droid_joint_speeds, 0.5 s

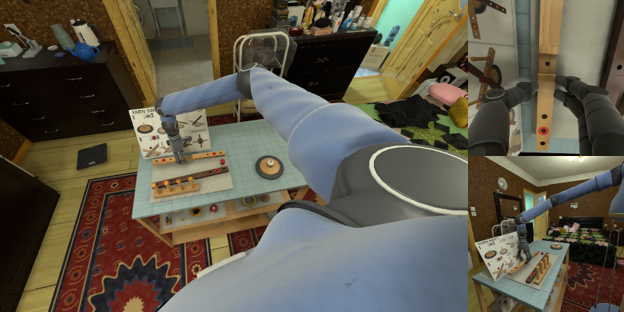R joints 74 25 -103 71 -67 -8 -21, 849 -169 45, 0 0 -100, -92 40 0, 26, tips 0 -24 176, 15 24 178, -15 24 178. Torso joints 871. Base. Head -34 52. Camera 122 -47 939, 50 -34 -80, -56 -83 0

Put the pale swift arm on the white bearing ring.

[0.18, 0.24, 0.08, 0.41, -0.20, 0.01, 0.16, 0.93, 0.000, 0.000, 0.000, 0.000, 0.000, 0.000, 0.000, 0.000, 0.000, 0.003, 0.000, 0.000, 0.000, 0.00, 0.00]
